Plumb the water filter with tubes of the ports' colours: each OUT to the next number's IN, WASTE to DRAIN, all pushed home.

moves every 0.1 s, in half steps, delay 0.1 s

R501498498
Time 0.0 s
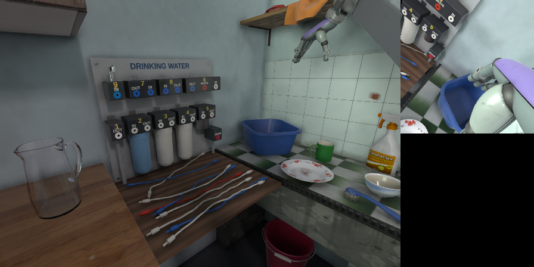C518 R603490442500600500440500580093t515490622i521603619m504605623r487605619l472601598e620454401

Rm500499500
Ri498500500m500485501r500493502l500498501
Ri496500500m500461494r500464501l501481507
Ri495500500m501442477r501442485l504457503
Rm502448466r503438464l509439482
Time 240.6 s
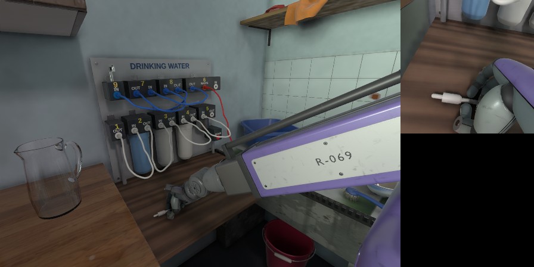C518 R463616383457589487472500596000t518534603i518562604m506537586r491531578l482532570e512560349

Rt499501501i500499500
Rt500504501i501496500
hold
Rt500504501i501496500l501500500
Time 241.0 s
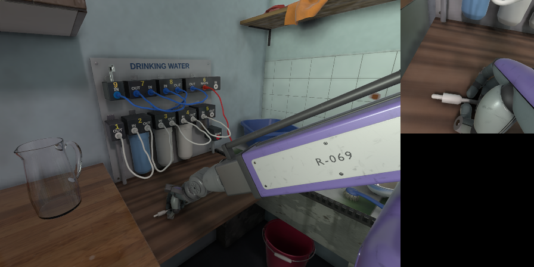C518 R463616383457589487472500596000t518536604i519559604m506537586r491531578l482532571e512560349

Ri500496499
Rt499502500i500495499
Rt499502500
Rt499503500i501495498
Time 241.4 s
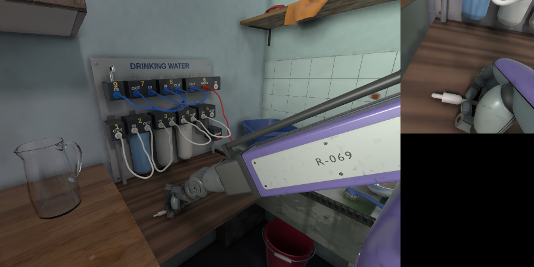C518 R463616383457589487472500596000t518538604i519556604m506537586r492531578l482532570e512560349

Ri500499499
Rt499500499i500498498
Rt500509494i502489492m500499498r500499497l500500498
Rt502518487i505481485m500498496r500499496l501499496
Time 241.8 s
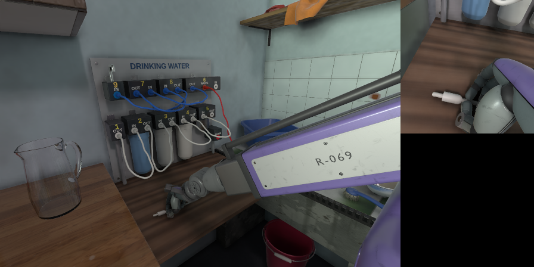C518 R463617383457589487472500596000t518539603i520556604m506536586r492531578l482532570e512560349

Rt503523482i505478480m500498496r500499496l502499496
Rm500498496r500499496l502500496
R503498499m500498496r500499496l502500496
R504488500494504499500t503523482m500499496r500499496l501499496
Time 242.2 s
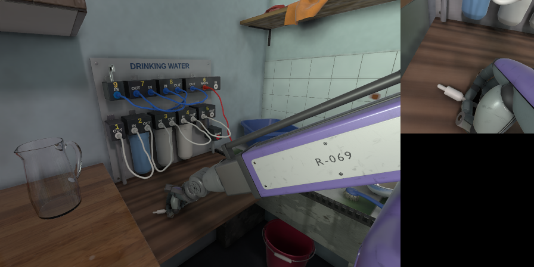C518 R463617383457589487472500596000t518540603i520554603m506534581r492530573l483531565e512560349

R508476502490510498500t503521484i505481483m500499496r500499496l501499496
R515458505486514498500t502517488i504484487m500499496r500499496l500499496
R523446507481516498500t501513492i503488491m500499496r500499496l501500496
R527442508481516498500t501511493i502489492m500499496r500499496
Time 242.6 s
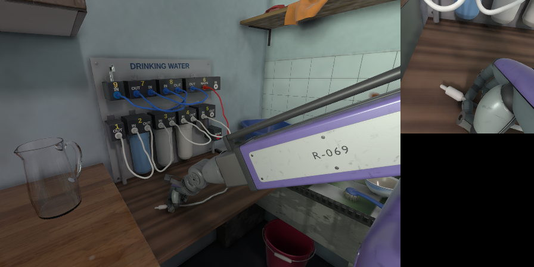C518 R466609384457589482481510598000t518540603i520554603m506533576r492529569l483530559e513552351

R525450507486514498500m500499496r500500496l500500498
R515470505492508498500m500499496r500500496l500501498
Ri502489492
Rm500500497r500500497
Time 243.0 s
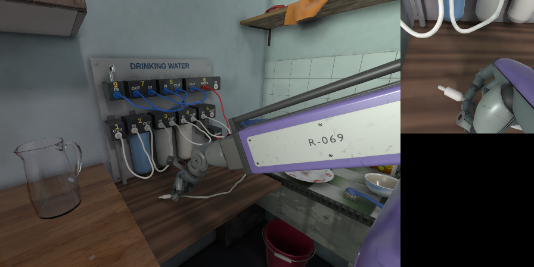C518 R469602384457588479487517598000t518540603i520554603m507532572r492528565l483531556e514545352

Rm500501498
Rl500500501
R502498501
R507488503493506501500
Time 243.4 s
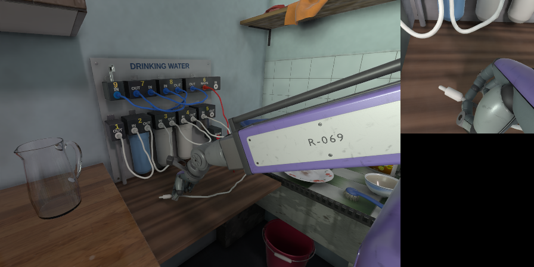C518 R469602384457588479487517598000t518540603i519554603m507532569r492528564l483531556e514545352

R515474505485512504500
R528454511475518506500
R541438517468524507500
R551426524464528510500
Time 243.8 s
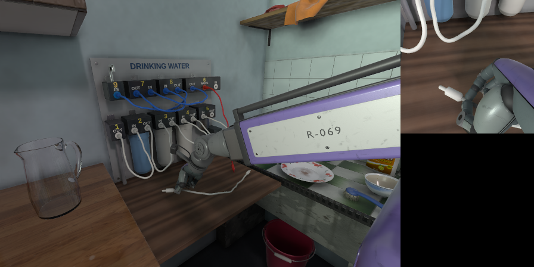C518 R474594386451582471498533595000t518540603i519554603m507532570r492528564l483531556e518537357

R556420526463528513500t501514491i503486489
R557416529462528515500t502516489i504484487
R559414534461528517500t502519486i504483485
R562416538463526518500t503521484i505481483
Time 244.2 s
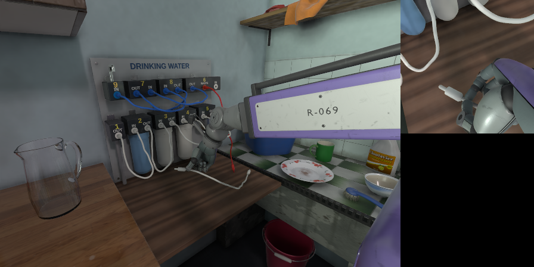C518 R485576392436567462512557581000t518540603i520554603m507532570r492528564l483531556e530523366

R563418541466526520500t503523482i505479481
R561418544467526522500i505479480
R561420549467526522500
R562420556469526523500
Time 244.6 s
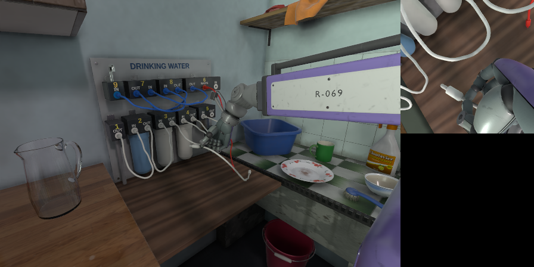C518 R497559401420547462516577562000t518541603i520554603m507532570r492528564l483531556e544513377

R561422558472524522500
R561424564472524522500
R560426570474524523500
R558428578476522524500
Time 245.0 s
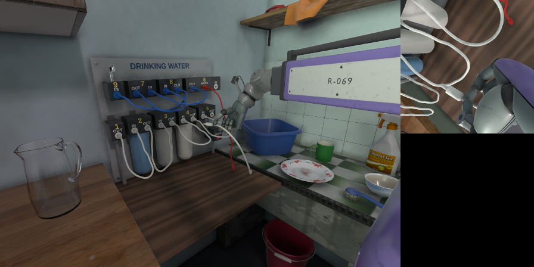C518 R509542414408527470512589543000t518541603i520554603m507532570r492528564l483531556e558505390

R556430584476520522500
R551436588479520521500
R548440595483518518500
R541446601484516515500
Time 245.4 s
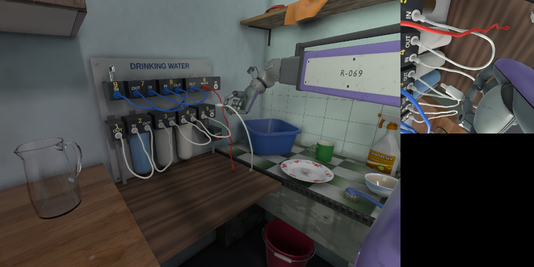C518 R519528433402509481503596528000t518541603i520554603m507532570r492528564l483531556e571499406

R537450610487516514500
R526460614488514512500
R518468621491510509500
R507476616495506506500
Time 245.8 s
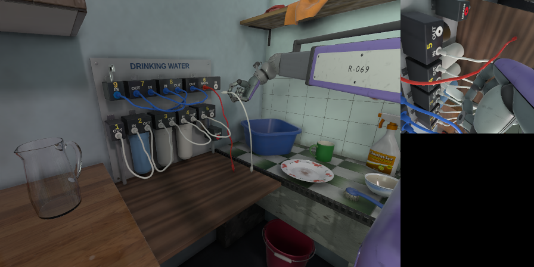C518 R525519457401500489498598519000t518541603i520554603m507532570r492528564l483531556e577494429

R498484607
R489490583
R485496559
R489498532
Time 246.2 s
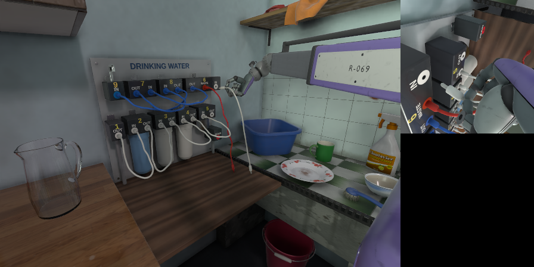C518 R524517476401498490496598518000t518541603i520554603m507532570r492528564l483531556e576493447

R495498511t502519486i504482485r500500498l501500500
Rt502514490i503486489m501499499r500500497l501500499
Rt501511493i502489492
R501498498r500500498
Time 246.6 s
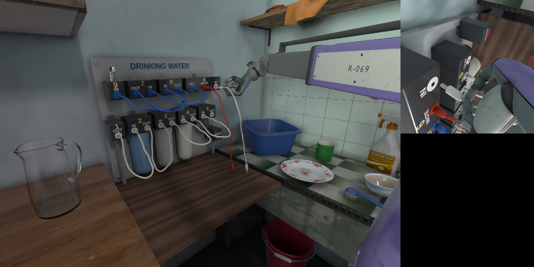C518 R523517478400498490496598518000t518540603i520554603m507532569r492528563l483531555e575493449

Rr499501499l500500501
Rm500501501r499501500l500500502
R502498496
hold
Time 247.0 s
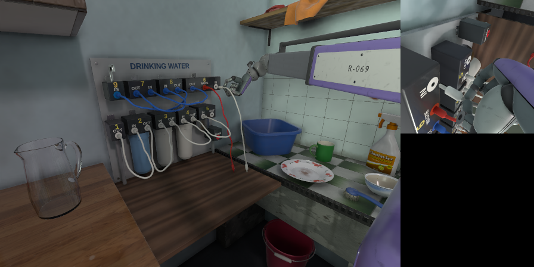C518 R523517478400498490497598518000t518540604i520554604m507532569r492529564l483531556e575493449

hold
hold
R494496504503496499500
R489496508504492500500
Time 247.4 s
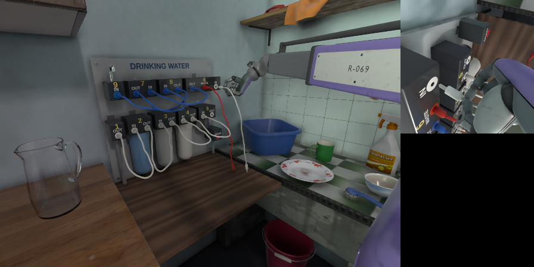C518 R523517478401498490497598519000t518540604i520554604m507533570r492529564l483531556e575493449

R488496512504494500500
R490498511
R490498513
R491498514
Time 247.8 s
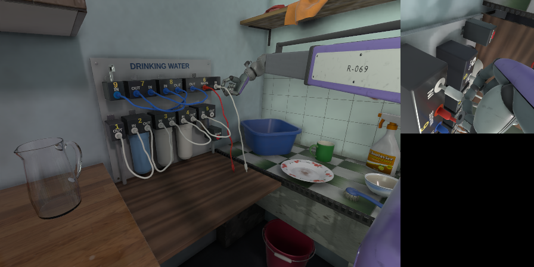C518 R520517481401499487496598521000t518540604i520554604m507533570r492529564l483531556e573493453

R489498515
R486498516t501514491i502487489
R485500517t501516489i503485487
R483500518t502518487i504483485
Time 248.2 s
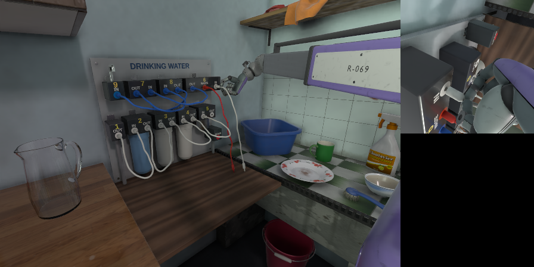C518 R519517483401499487496598520000t518540603i520554603m507533570r492529564l483531556e572493455

Rt502520485i504481484
Rt503522483i505480482
R489500510t503523482i505479481
hold
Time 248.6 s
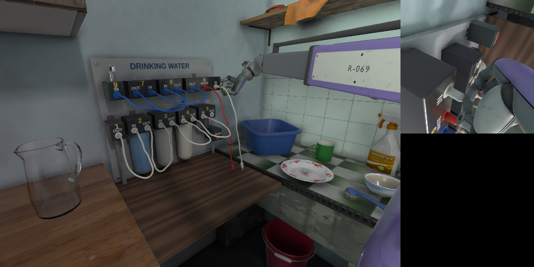C518 R519517484401499487496598521000t518540603i520554603m507533570r492529564l483531556e571493456

hold
R493500506
R497500501
R500500496
